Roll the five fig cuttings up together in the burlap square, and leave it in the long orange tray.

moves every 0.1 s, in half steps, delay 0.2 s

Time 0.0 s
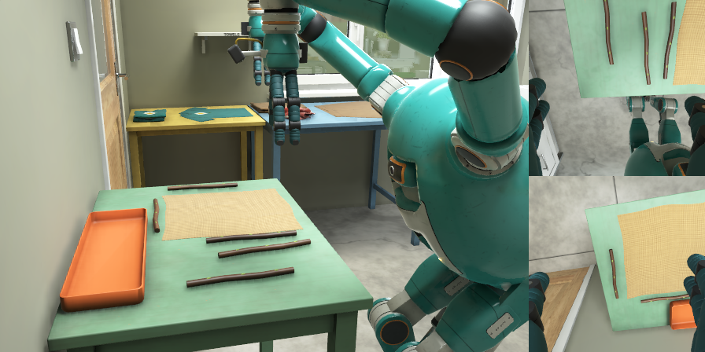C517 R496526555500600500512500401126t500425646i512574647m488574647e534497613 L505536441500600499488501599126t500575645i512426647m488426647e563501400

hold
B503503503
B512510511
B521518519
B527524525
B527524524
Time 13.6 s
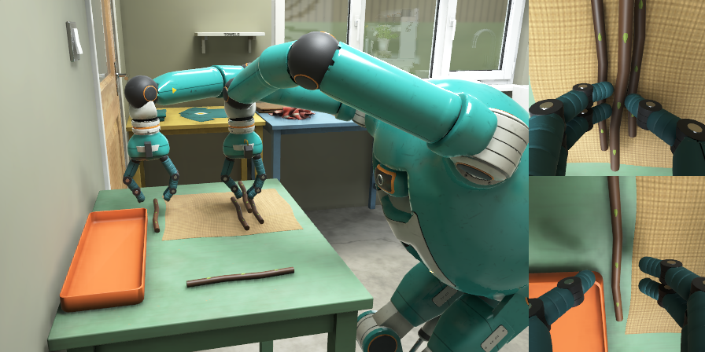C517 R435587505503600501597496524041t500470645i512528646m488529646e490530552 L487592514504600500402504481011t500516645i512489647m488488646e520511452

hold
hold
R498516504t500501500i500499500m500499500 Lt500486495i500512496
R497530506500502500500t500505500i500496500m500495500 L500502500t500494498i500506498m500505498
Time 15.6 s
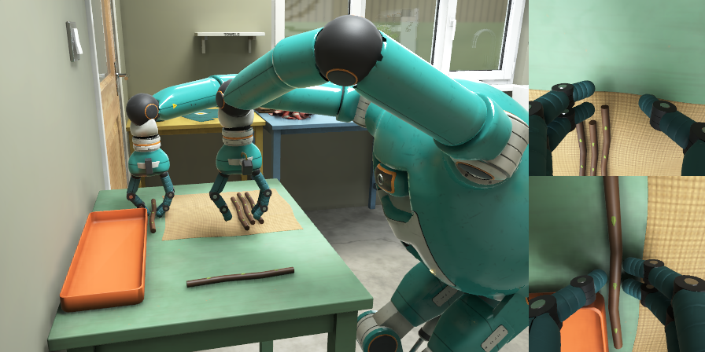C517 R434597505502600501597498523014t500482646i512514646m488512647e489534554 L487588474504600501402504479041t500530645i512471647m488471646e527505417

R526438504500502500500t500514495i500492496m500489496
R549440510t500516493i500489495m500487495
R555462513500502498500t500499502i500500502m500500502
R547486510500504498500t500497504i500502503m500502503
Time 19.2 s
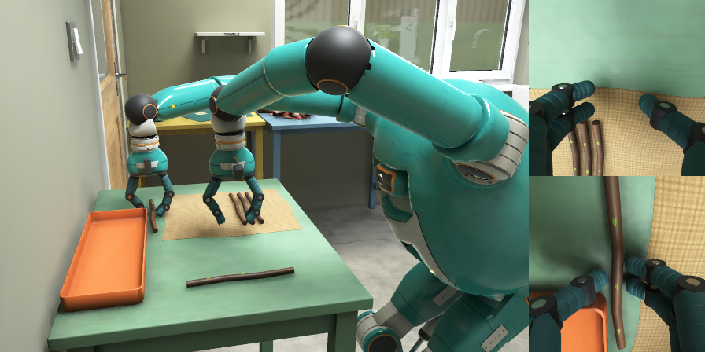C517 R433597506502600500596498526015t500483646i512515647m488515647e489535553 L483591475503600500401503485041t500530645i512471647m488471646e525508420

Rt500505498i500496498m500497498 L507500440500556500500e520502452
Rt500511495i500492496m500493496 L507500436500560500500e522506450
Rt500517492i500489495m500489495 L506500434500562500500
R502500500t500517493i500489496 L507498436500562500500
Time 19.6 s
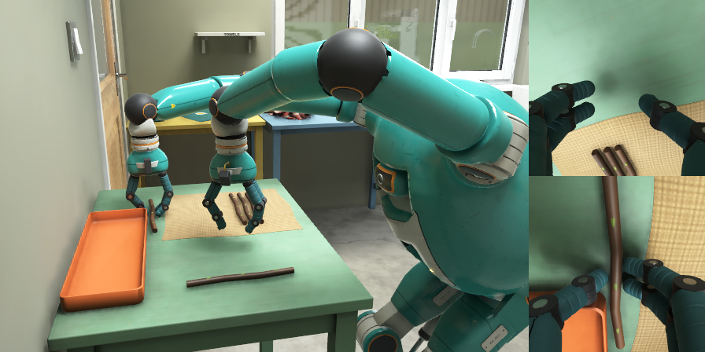C517 R433597506503600501596497526013t500483646i512513647m488513647e489535553 L484590464503600499403503523041t500530645i512471647m488471646e528509411

R504480500i500489496m500489496 L507498438500562502500
R510456501 L507500436500562500500
R538442505500502500500 L508498434498562500500
R569446512500504500500 L507498438500560500500e532506459
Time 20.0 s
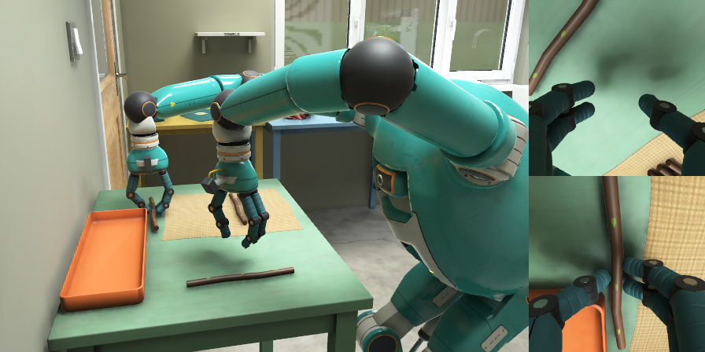C517 R434594506503600501596497527011t500485645i512513646m488513646e489535553 L486590450502600498424503565042t500530645i512471647m488471646e534512400

R593468520 L507498446500556500500
R607488521500504498500 L504500452500550502500
R615498522e523474580 L503500460500538502500
R617500522498504498500e526474572 L502500472500526500500
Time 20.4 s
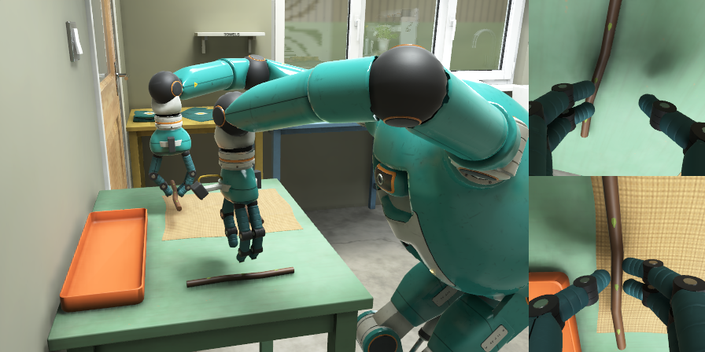C517 R450585509502600501597497525011t500485645i512513646m488513646e492526566 L488590437501600497458503591042t500530645i512471647m488471646e540514390

R609512521498506498500e523484560 L503500486498514500500
R593526518e516496544 L500500496
R557538511
R524542504
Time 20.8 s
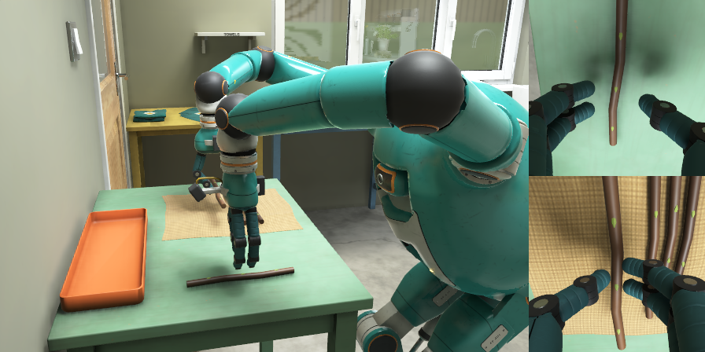C517 R473587514502600500598498522011t500485645i512513646m488513646e497521582 L488590432500600497474503596042t500530645i512471647m488471646e544515386

R506530503
R502512500500500498500 L500500500
hold
hold
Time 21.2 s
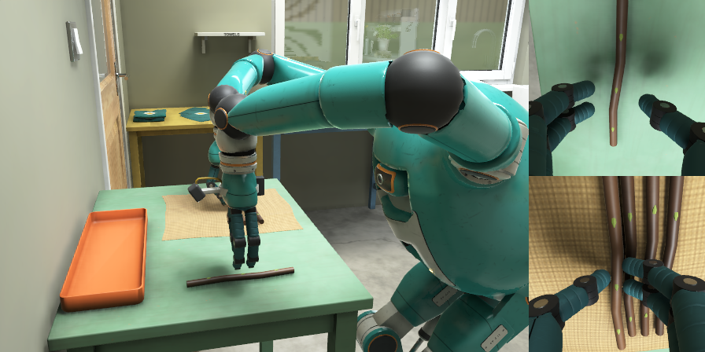C517 R479594515503600500598497521011t500485645i512513646m488513646e497523585 L488590432500600496474504596042t500530645i512471647m488471646e544515386

Rt500512495i500490496m500490496 L502514500500502500500t500497500i500503500m500503500
R500494500t500505499i500496499m500496499 L502530498500504500500t500495500i500505500m500505500
R500478500t500499500i500501500m500501500 L502536498
R500458502t500498500i500502500m500502500 L500534500500502500500t500496500i500505500m500505500
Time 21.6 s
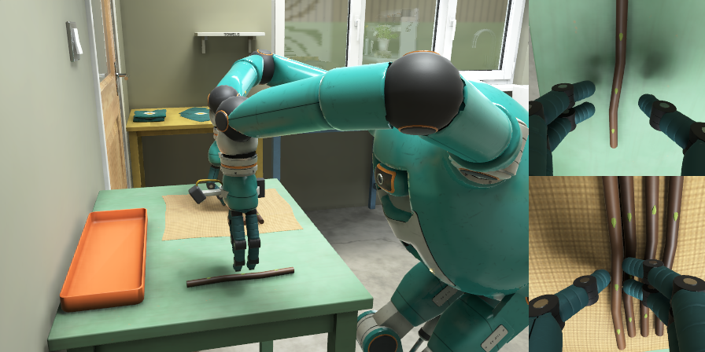C517 R479594515504600501598496521011t500485645i512513646m488513646e497523585 L488592432500600496474504597039t500529645i512472647m488472646e543515386

R506444519t500497499i500503500m500503500 L500528500t500496500i500505500m500504500
R517440542t500496500i500504500m500504500 L500522500t500496500i500505500m500504500
R528462573t500493500i500508500m500508500 L500514500t500496500i500505500m500504500
R536484593 L500510500t500496500i500505500m500504500
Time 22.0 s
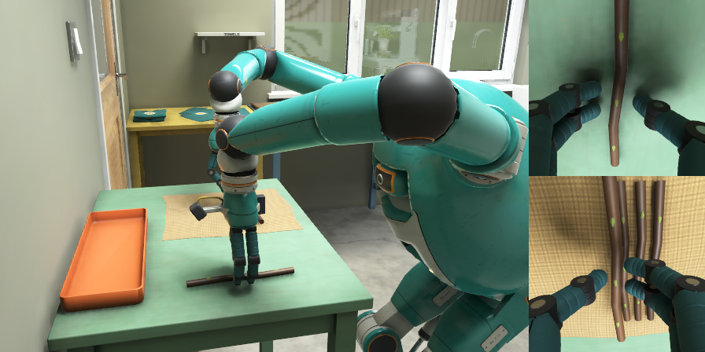C517 R480584517503600500598497521016t500482645i512515646m488515646e499520587 L489598432501600496476504597028t500523645i512478647m488478646e542518386

R539496604e564502592 Lt500496500i500505500m500504500
R539496602i500503500m500503500e573502589 L500510496500500498500i500505500m500504500
R540496600 Lt500497501i500505500m500504500
R540496600 Lt500497501i500505500m500504500
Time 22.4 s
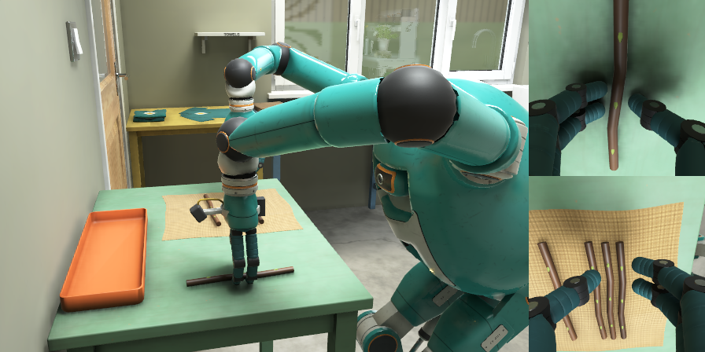C517 R487581538503600500598497521029t500476645i512522647m488522646e510519605 L488599433500600497476503597020t500519645i512484647m488482646e542519386

R536502593 Lt500496500i500505500m500504500
R529508579 Lt500498500i500502500m500504500
R518518550 Lt500500499i500500499m500504500
R508526523 L503506494m500505500
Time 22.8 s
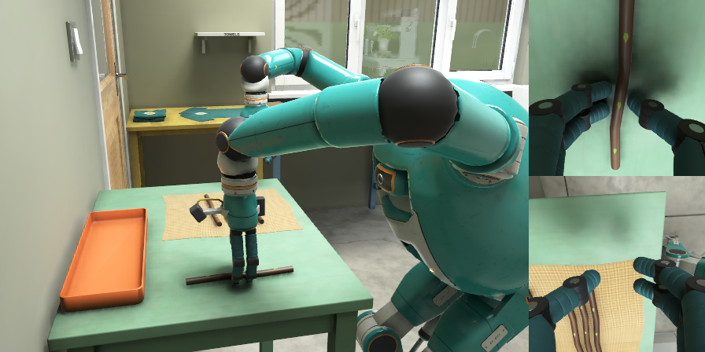C517 R495580557503600500598497521031t500476645i512523647m488523647e528522622 L488599433500600498476502597015t500519646i512487647m488486646e542519386

R501520506 L502488496t500499500i500502500m500500499
L502464502498496500500t500492498i500506498m500503498e503478508
L499442530498484500500t500486495i500511496m500507496
L499440560498468500500t500483493i500513495m500511496
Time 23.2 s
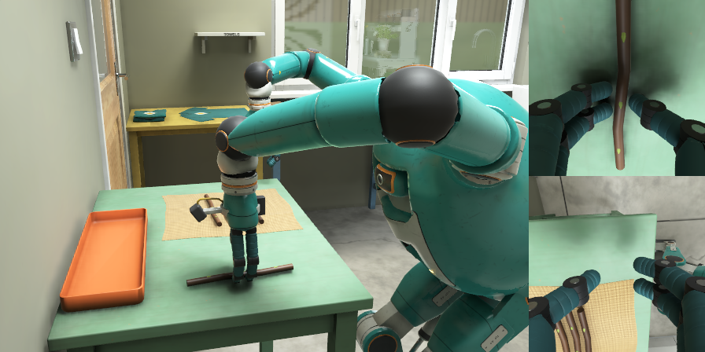C517 R497585564503600501598497521031t500476645i512523647m488523647e535524627 L489597432501600497476503597015t500520645i512488647m488488646e542519386

L496462590498452498500m500511496
L495488608500442498500t500485494
L496500616500438500500i500512495e449480582
L496500618500436500500e454478588
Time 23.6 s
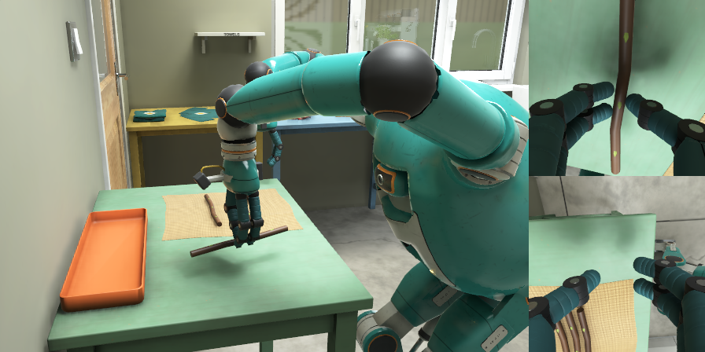C517 R497585564503600501598497521031t500476645i512523647m488523647e534524627 L488587447502600497450504587011t500517645i512489646m488489646e538513393

L496498620500434500500e458482595
L496500618500434500500e464488595
L496500618502436500500e470492598
L496500616502436500500e475496600
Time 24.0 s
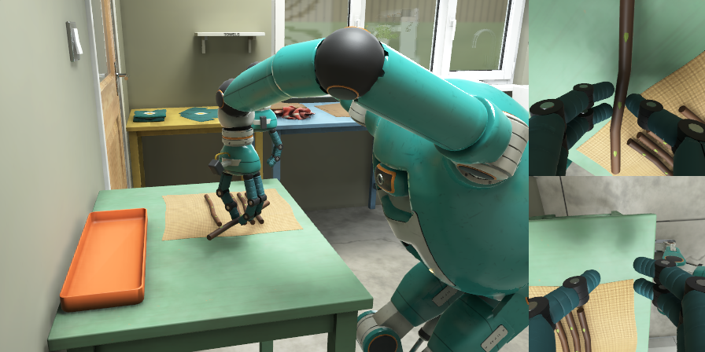C517 R497585564503600501598497521031t500476645i512523647m488523647e534524627 L487587473503600497416504554011t500517645i512489646m488489646e527509412

L496500618500436500500e483496607
L494502616500438500500
L495510606500442502500
L496522588502452500500
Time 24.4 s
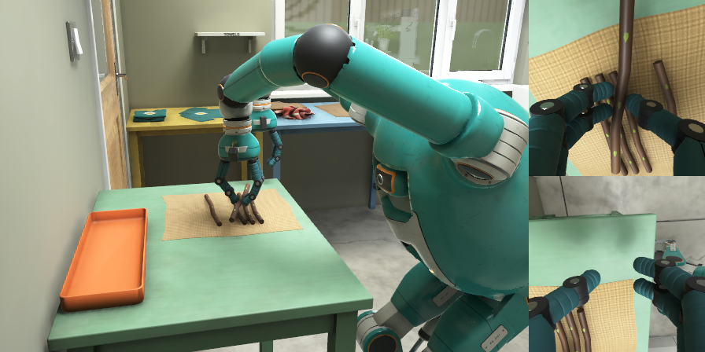C517 R497585564503600501598496521031t500476645i512523647m488523647e534524627 L486587495504600499401504515011t500517645i512489646m488489646e522507435

L497534554502470500500
L500538520
L500526504500496502500
hold
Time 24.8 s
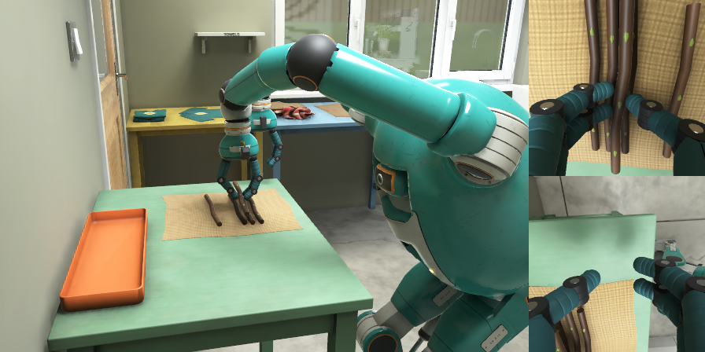C517 R497585564503600501598497521031t500476645i512523647m488523647e534524627 L485592514504600500402504480011t500517645i512489646m488489646e520511452

hold
L500498500502502500500
hold
hold
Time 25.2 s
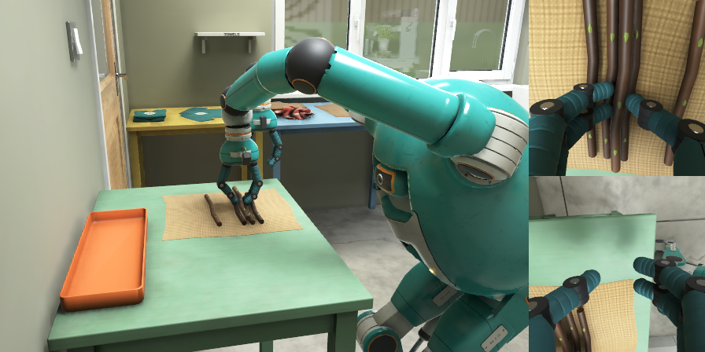C517 R497585564503600501598497521031t500476645i512523647m488523647e534524627 L485595515503600500402503478011t500517645i512489646m488489646e519513453

R503502490 Lt500489496i500510496m500508497
R506504478 L500496500t500496499i500503499m500503499
R507504466 L500478498t500501500i500499500m500499500
R508504458 L504458498t500502500i500498500m500498500
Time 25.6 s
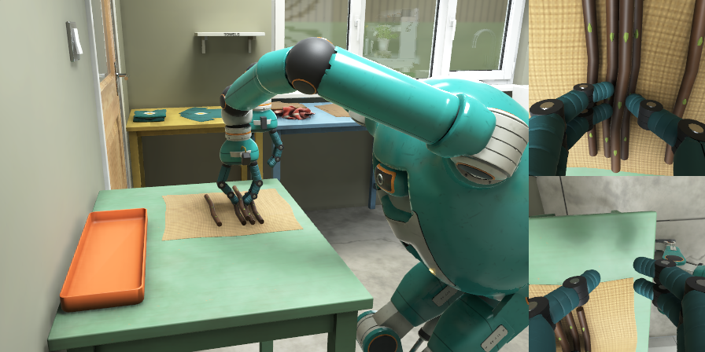C517 R498585562503600501598497521031t500476645i512523647m488523647e534524627 L485595515503600501402503479011t500517645i512489646m488489646e519513453

R512504449 L521446490t500503500i500497500m500496500
R515506443e457486466 L544450478t500504500i500496500m500496500
R515508441 L569470466t500506500i500489500m500490500
R513506443 L588496455t500503500e521462440
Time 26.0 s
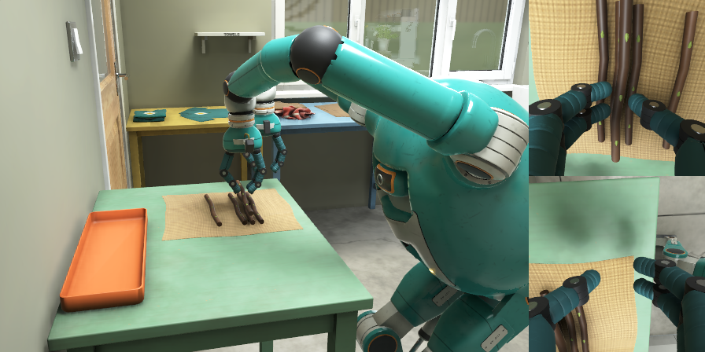C517 R499586554503600501598497521031t500476645i512523647m488523647e527523622 L487587514503600501402503479016t500520645i512487647m488487646e521508451

R510506451 L588512455498500498500t500502500e511484439
R510504459 L578518460e499508442
R507504470 L548526476e493516463
R504502478 L521530488e491516487
